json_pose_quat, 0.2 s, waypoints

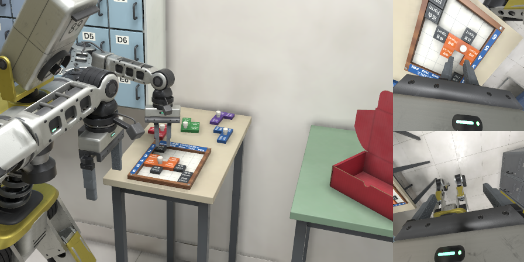R 303 -158 1111, 0 0 -100, 0 -100 0, 110. L 213 435 878, 5 -15 -99, -96 -28 0, 24. Base. Camera 747 -1018 1709, -25 86 -45, 96 29 2
{"right": {"position": [0.303, -0.158, 1.111], "rotation": [0.000, -1.000, 0.000, 0.000], "gripper": 0.110}, "left": {"position": [0.213, 0.435, 0.878], "rotation": [0.045, 0.799, -0.596, 0.063], "gripper": 0.024}, "base": [0.000, 0.000, 0.000]}

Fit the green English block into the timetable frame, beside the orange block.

{"right": {"position": [0.303, -0.158, 1.110]}, "left": {"position": [0.212, 0.480, 0.881], "rotation": [0.037, 0.797, -0.601, 0.051], "gripper": 0.031}}
